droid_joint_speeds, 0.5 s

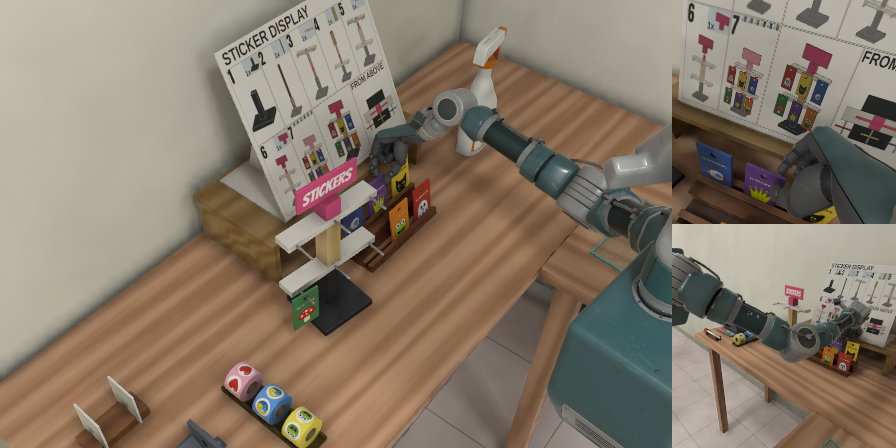R joints 51 32 -28 57 65 -63 2, 715 -233 132, -6 41 -91, 100 9 -2, 4, tips 15 33 124, 16 61 125, 6 43 74, -9 40 66, -22 39 59. Torso joints 814. Base. Camera -74 661 1209, 50 -48 -72, -70 -72 -1

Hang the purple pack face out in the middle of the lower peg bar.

[0.00, 0.00, 0.00, 0.00, 0.00, 0.00, 0.01, 1.00, 0.000, 0.008, 0.000, 0.001, -0.009, -0.001, 0.000, 0.000, 0.000, 0.000, 0.000, 0.000, 0.000, 0.000, 0.000, 0.000, 0.000, 0.000, 0.000]
